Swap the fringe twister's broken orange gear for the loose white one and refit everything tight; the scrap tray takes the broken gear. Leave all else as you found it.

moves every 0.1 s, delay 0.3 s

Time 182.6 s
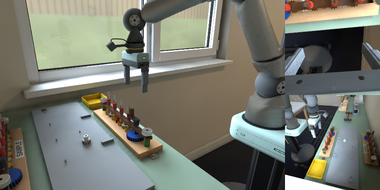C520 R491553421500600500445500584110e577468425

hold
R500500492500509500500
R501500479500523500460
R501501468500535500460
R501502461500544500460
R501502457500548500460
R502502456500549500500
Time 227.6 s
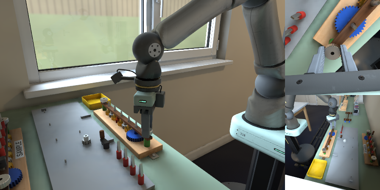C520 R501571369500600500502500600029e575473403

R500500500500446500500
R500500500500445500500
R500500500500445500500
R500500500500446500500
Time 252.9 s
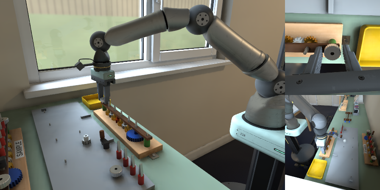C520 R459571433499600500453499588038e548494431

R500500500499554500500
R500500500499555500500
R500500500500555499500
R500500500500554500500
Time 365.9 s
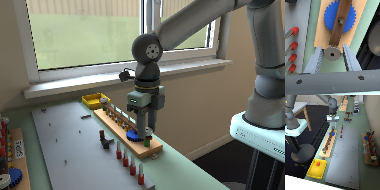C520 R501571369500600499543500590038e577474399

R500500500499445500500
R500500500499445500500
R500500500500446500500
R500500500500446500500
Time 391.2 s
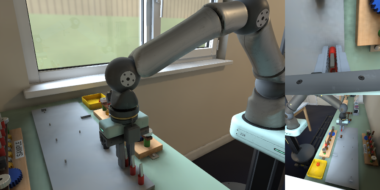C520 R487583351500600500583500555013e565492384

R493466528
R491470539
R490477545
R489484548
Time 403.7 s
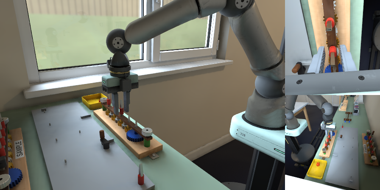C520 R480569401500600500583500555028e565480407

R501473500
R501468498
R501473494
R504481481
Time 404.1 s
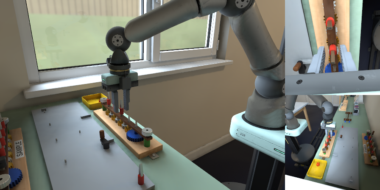C520 R480563401500600500583500555028e566479407

R508488468
R511496457
R512501454
R512506452
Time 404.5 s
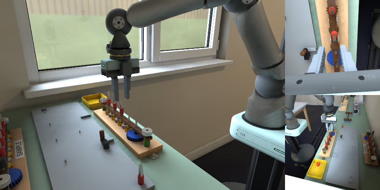C520 R482554390500600500583500555028e569477405

R512509452
R512510452
R512511452
R512514453
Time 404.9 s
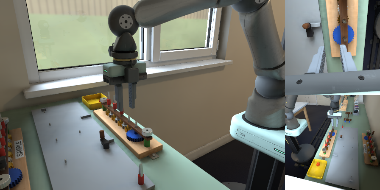C520 R487556372500600500583500555028e572478397

R511515454
R510515457
R510515461
R508512468
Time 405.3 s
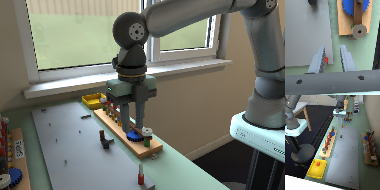C520 R493562351500600500583500555028e572483388

R506510476
R503505487
hold
R500500500
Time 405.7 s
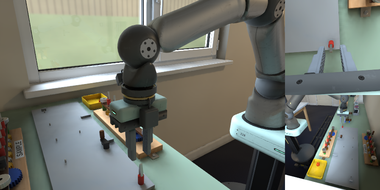C520 R496568337500600500583500555028e572488381

hold
R500502500
R500510501
R500520501
R500526501
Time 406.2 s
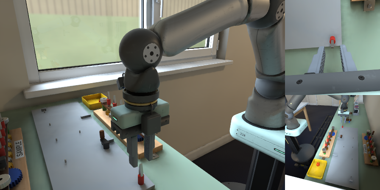C520 R497568335500600500583500555028e572488380

R500526500
R500521500
R499515500
R500508501
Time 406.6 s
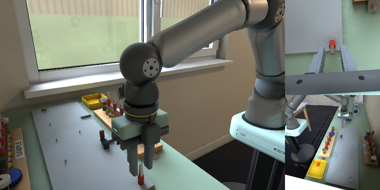C520 R497577336500600500583500555028e571491379

hold
hold
R500500499500500500472
hold
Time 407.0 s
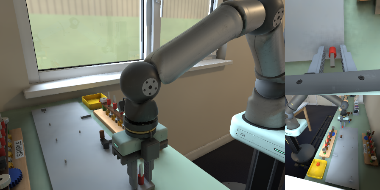C520 R497583336500600500583500555028e570492378

R500500500
hold
hold
hold
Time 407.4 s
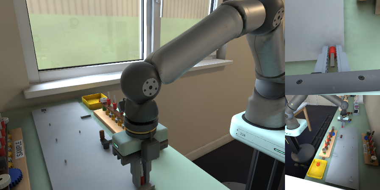C520 R497583336500600500583500555013e570492378

R500487501
R499474503
R498467512
R496466523
R494470533
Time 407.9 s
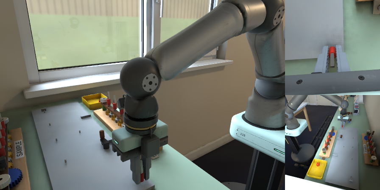C520 R497577336500600500583500555013e571490379

R493476539
R493483543
R492487546
R492492546
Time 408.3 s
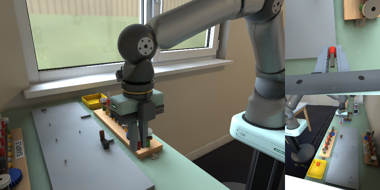C520 R494564350500600500583500555013e573482387

R492495546
R492499546
R492502545
R493506539
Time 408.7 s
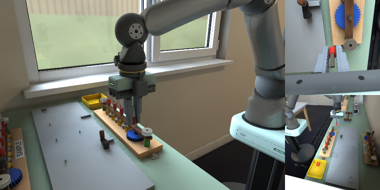C520 R491560370500600500583500555013e574477397

R495508531
R497511520
R498512511
R499507504
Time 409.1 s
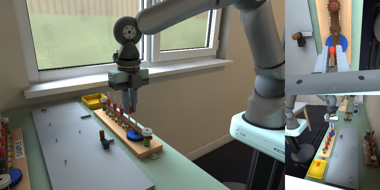C520 R487562387500600500583500555013e572476403

R500502501
hold
hold
R500503500
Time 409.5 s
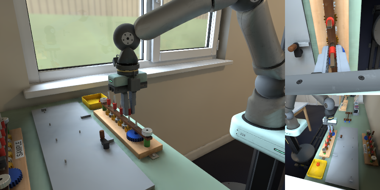C520 R487565390500600500583500555013e571476403

R500506500
R500507500
R500507500
R500507500
R500507500
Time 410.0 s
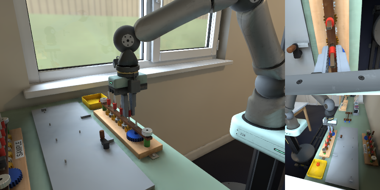C520 R487567390500600500583500555013e570477403

R500506499
R500508499
R500511499
R500513500
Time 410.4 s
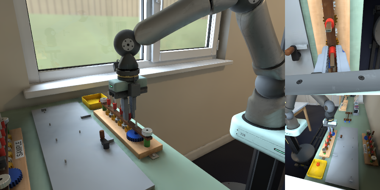C520 R487569390500600500583500555013e570477403

R500513500
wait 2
R500508500
R500504500
R500500500
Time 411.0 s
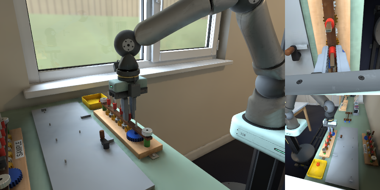C520 R487570390499600500583501555013e570477403

R500497500
hold
hold
R500499500500500500515
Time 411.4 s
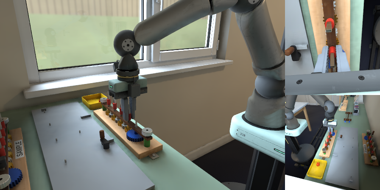C520 R487569390500600500583500555013e570477403

R500500500
hold
hold
hold
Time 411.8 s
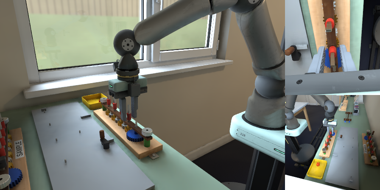C520 R487569390500600500583500555028e570477403

R500488500
R500474500
R500468499499500500500
R498470497
R493479491499500499500
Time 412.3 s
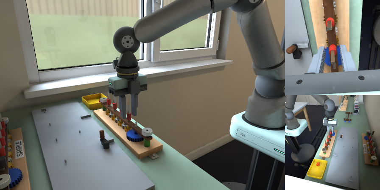C520 R487564390500600500583500555028e571476404

R487491483498500498503
R480506475497500498500
R476516470497500498500
R477523470497500498500
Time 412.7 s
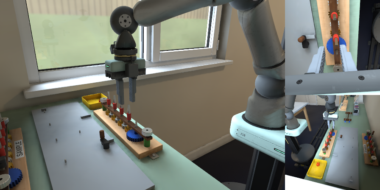C520 R484554386502600498583500555031e570477403

R480525475497500498500
R485522481497500499500
R489518485497500499500
R494509492
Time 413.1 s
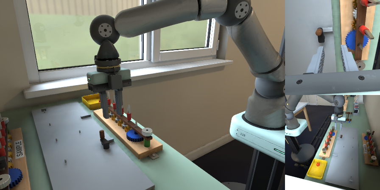C520 R474563374505600494583499555031e558490398

hold
hold
hold
R501511500
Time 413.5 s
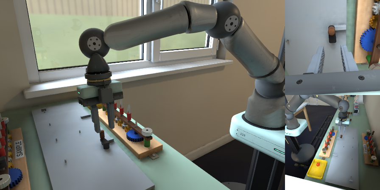C520 R471568369506599491583500555031e554495397

R501522500
R500526500
R500525500
R500521500
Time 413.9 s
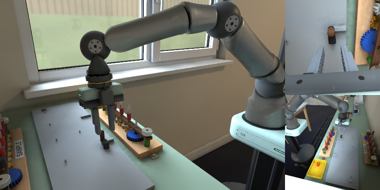C520 R471573370506599491583500555031e554496397

R500516500
R500508501
hold
hold
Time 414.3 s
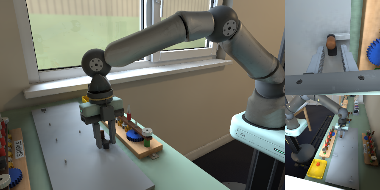C520 R471582370506599491583500555031e552498396

R500499500500500500469
hold
hold
hold
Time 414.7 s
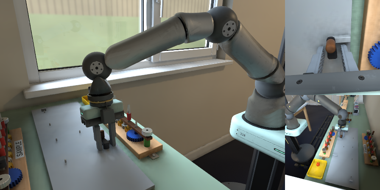C520 R471582370506599491583500555017e552498396

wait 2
R501486500501500500500
R502471501502500501500
R509461505502500502500
R518460509503500502500
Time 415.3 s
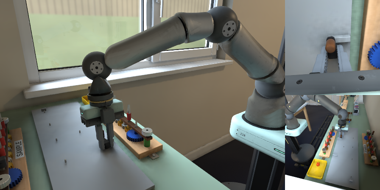C520 R472580370506599492583500555017e553497396

R528466515503500502500
R535477518503500502500
R536490518503500501500
R531501515503500501500
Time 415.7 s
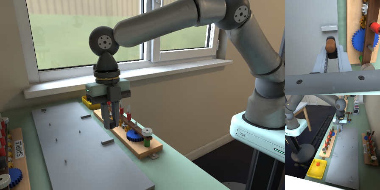C520 R479564374502600495583501555017e563485398

R520510511
R511512505502500500500
R503509502
hold
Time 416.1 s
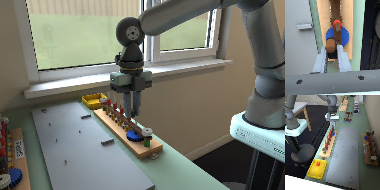C520 R492563380500600499583501555017e575474401

hold
R500500500
hold
R500503500
R500506500
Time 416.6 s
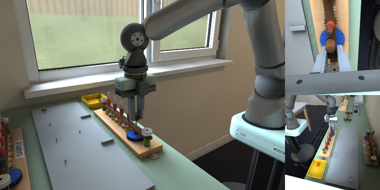C520 R493565381500600500583500555017e575475400

R500507500
R500507500
R500507500
R500506500
R500506500
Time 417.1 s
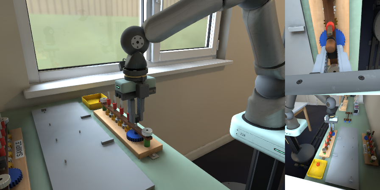C520 R493568381500600500583500555017e574475400

R500508500
R500511500
R500513500
hold
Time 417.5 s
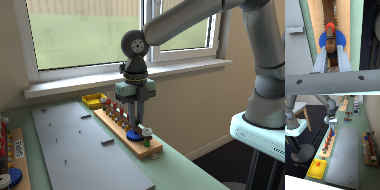C520 R493569381500600500583500555017e574475400

hold
R501516500
R501518500
hold
hold
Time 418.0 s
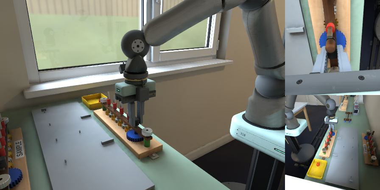C520 R493570381500600500583501555017e574476400

hold
R501509500
R501504500
R501500500
R500497500
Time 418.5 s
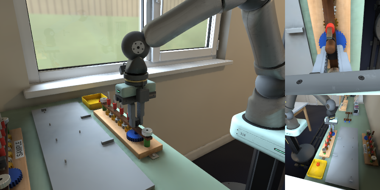C520 R493570381500600500583500555017e574476400

R500497500500500500500
R500497500
hold
hold
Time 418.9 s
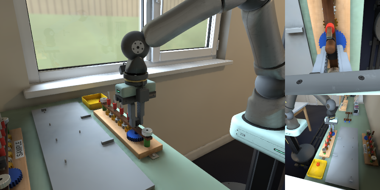C520 R493570381500600500583500555017e574476400

R500499500500500500513
R500500500
hold
hold
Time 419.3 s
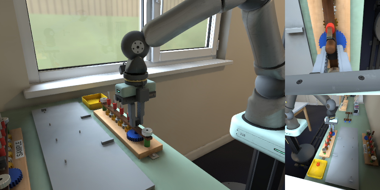C520 R493570381500600500583500555030e574475400

hold
R500486500
R500471500
R501462500
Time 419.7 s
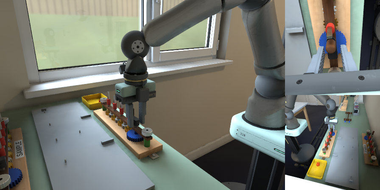C520 R493570381500600500583500555030e574476400

R502458500500500500540
R506455500
R512457500
R520468499
